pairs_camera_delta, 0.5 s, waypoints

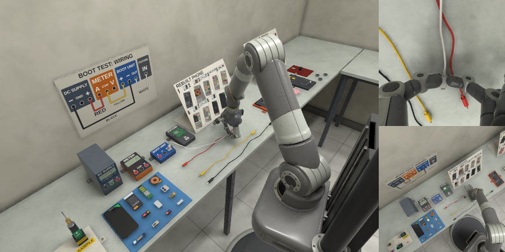R 222 48 1306, 4 74 67, -41 -60 69, 6, tips 0 -12 157, 30 118 163, 0 17 159, -30 117 164. Base. Camera 1721, -6 -77 -63

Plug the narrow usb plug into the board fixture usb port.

position x=-1 y=-16 z=-14 rotation rx=+0.4 ry=-0.4 rz=-0.3 grip=-6 thumb thumb_x=+0 thumb_y=+6 thumb_z=-3 index index_x=+0 index_y=-6 index_z=+4 middle middle_x=+0 middle_y=-8 middle_z=-4 ring ring_x=+0 ring_y=-1 ring_z=+0 | base forward=+0 left=+0 turn_left=+0.0
